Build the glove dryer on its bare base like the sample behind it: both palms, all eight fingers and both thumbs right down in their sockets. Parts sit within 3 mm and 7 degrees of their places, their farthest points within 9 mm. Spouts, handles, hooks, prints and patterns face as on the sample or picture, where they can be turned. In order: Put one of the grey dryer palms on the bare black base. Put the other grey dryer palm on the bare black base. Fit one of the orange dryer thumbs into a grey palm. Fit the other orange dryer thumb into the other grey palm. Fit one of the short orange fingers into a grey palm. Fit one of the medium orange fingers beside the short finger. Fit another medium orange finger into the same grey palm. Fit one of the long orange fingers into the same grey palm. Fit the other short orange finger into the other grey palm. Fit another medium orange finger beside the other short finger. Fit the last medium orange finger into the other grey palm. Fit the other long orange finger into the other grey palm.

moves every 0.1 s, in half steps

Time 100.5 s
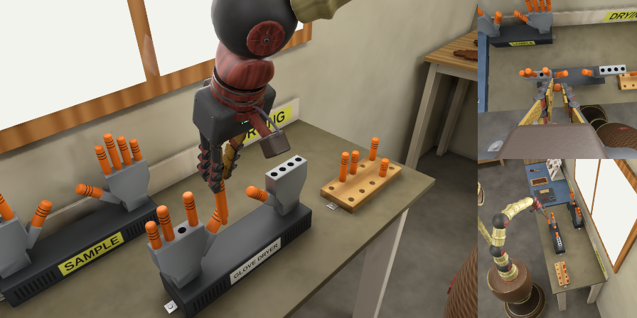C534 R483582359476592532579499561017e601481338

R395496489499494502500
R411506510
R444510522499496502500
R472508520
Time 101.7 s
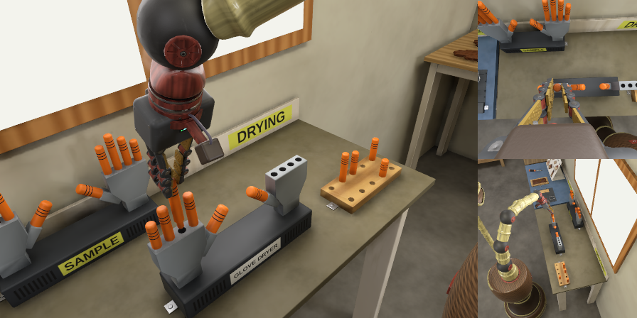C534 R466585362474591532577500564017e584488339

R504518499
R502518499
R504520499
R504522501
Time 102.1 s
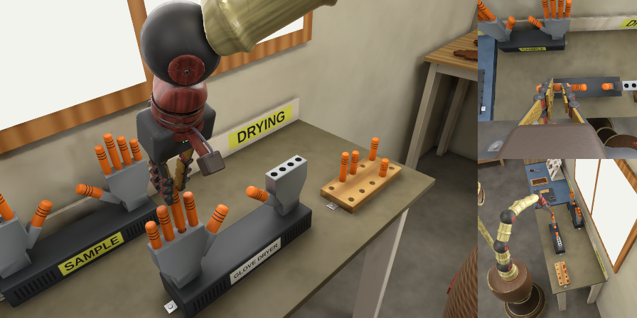C534 R466589361474591532577500564017e583489339

R504526501
R504528501
R504524501
Re481504499
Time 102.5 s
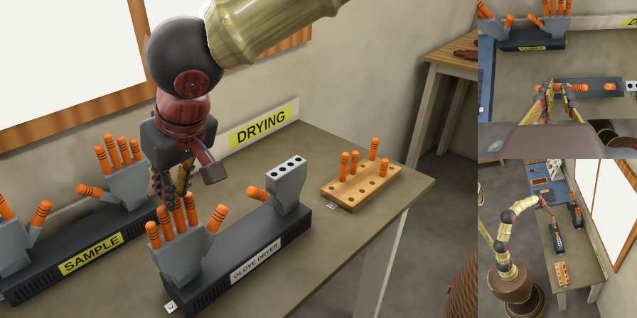C534 R466592362474591532577500564017e582489339

R504506501
R504500499
hold
hold
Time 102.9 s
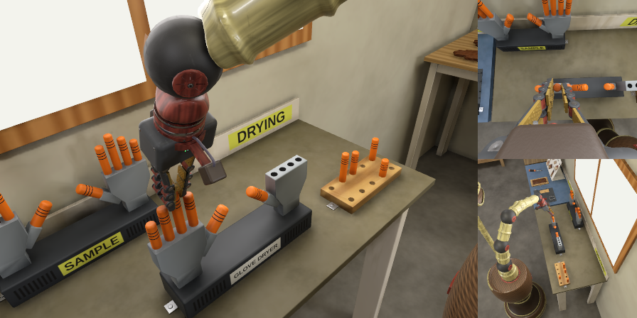C534 R466592362474591532577499564017e582489339

R506498500
hold
hold
R504498501500502500515
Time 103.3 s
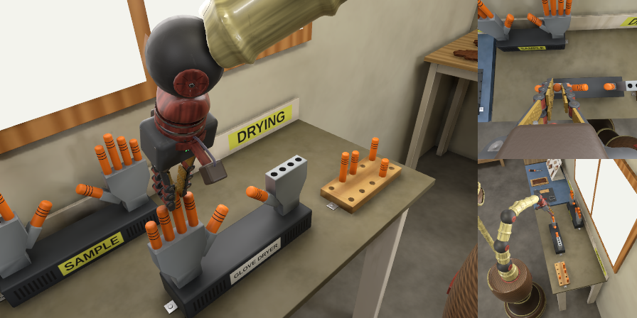C534 R466592362474591532577500564017e582489339

hold
hold
hold
hold
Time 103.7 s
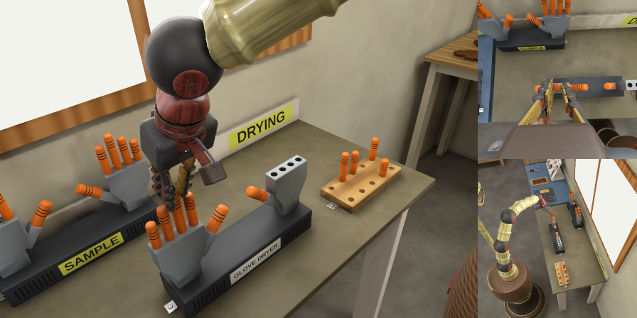C534 R466592362474591532577500563022e582489339

R504498499
hold
hold
R504488499
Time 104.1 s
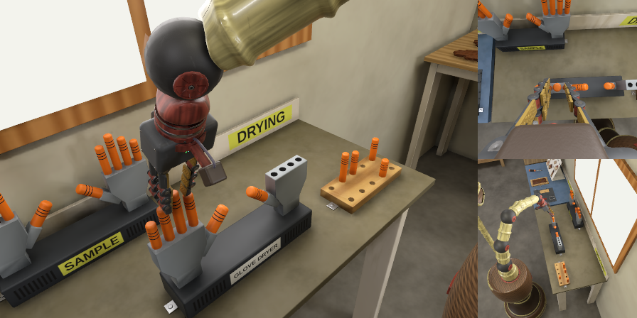C534 R466592361474591532577500563032e582489339

R505476496
R514464498
R526462503500498500500
R548472518
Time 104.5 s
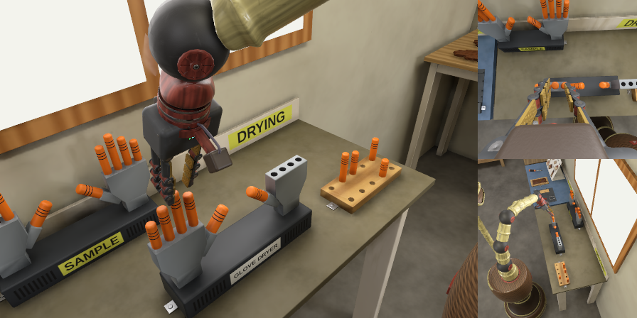C534 R469586362474591532577500564032e586487339

R572490536500498500500
R592504549500498500500
R601516557499496498500
R601522559499496498500
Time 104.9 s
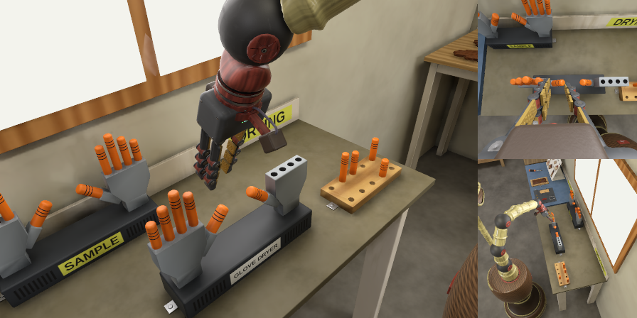C534 R487588372473591531575500566032e599481341

R599526558499496498500
R598528556499496498500
R599530558499496498500
R599532560500496500500e548486509
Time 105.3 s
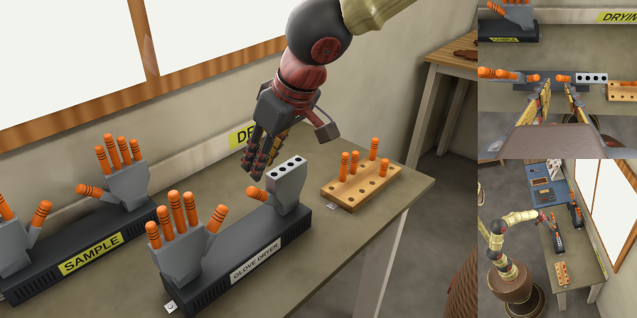C534 R506595383472592529573500568032e613478343

R599532560500496500500
R599532558499496498500
R599534558501496498500
R597534558501496498500
